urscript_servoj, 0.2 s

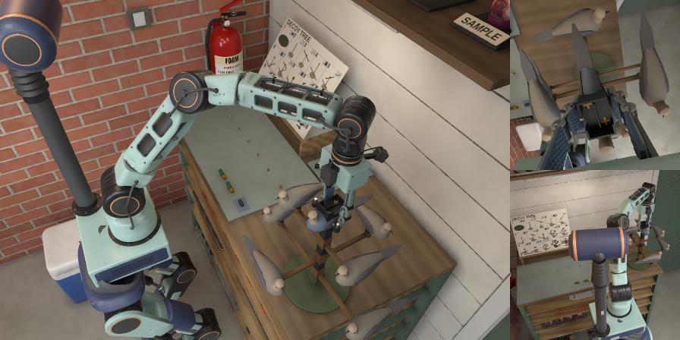R joints 8 35 -51 65 26 91 -57, 469 -323 328, 0 0 -100, 7 -100 0, 48. Torso joints 329. Base. Camera 35 -785 1092, 30 63 -72, 90 -43 0
servoj([0.1314, 0.6057, -0.8975, 1.1365, 0.4624, 1.5930, -0.9871])
rq_move(167)
set_torso([0.329])
set_base([0.000, 0.000, 0.0000])

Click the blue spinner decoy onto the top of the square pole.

servoj([0.1324, 0.6193, -0.8901, 1.1611, 0.4680, 1.5666, -0.9930])
rq_move(184)
set_torso([0.327])
